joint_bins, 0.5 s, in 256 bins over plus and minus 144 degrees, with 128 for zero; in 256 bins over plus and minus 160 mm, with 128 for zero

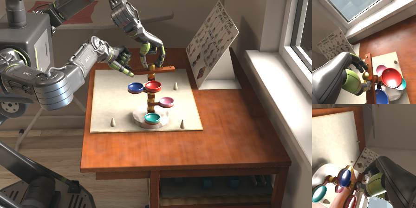R joints 107 47 -94 131 69 -40 -18, 423 -19 216, 73 16 -67, -21 98 1, 9, tips 17 30 124, 17 63 125, 7 45 62, -11 43 56, -22 42 51. L joints 126 5 -107 88 91 -92 108, 498 -2 240, 0 0 -100, -84 -54 0, 32, tips 15 -24 124, 24 -70 126, 6 -70 125, -10 -40 66, -21 -39 59. Torso joints 293. Base. Camera 608 -1557 982, -5 86 -50, 100 7 2

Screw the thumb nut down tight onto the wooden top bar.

128 128 128 128 128 128 128 0 128 128 128 128 128 128 128 128 128 128 128 128 128 128 128 125 113 118 99 147 110 155 11 128 121 128 128 136 128 128 137 128 128 128 128 128 128 128 129 128 128 128
